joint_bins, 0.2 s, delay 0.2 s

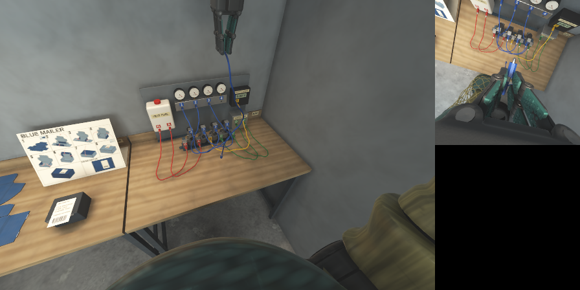R joints 169 17 18 97 -21 -71 16, 678 -213 646, 12 1 -99, 6 -100 -1, 13. Torso joints 757. Base. Head -17 44. Camera 129 -24 759, 69 -21 -69, -29 -96 0

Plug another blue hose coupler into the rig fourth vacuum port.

121 132 121 140 120 147 128 0 127 128 128 128 128 128
